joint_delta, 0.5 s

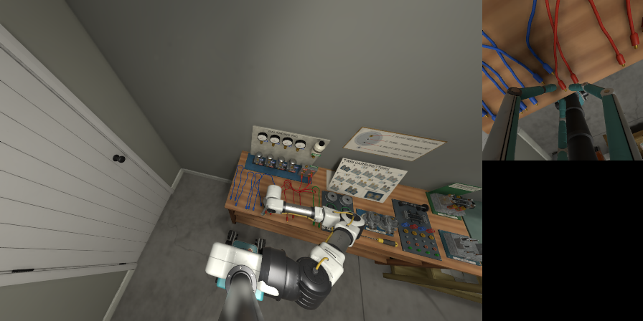R joints 58 42 -97 130 59 -85 -121, 341 -88 48, -9 0 -100, -85 -52 8, 31, tips 0 -22 200, 19 11 200, -19 10 200. Torso joints 535. Base. Camera 40 9 1184, 49 13 -86, 25 -97 0

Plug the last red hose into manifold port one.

R467490471476427527503499t500500500i500500500m500500500 B500500500
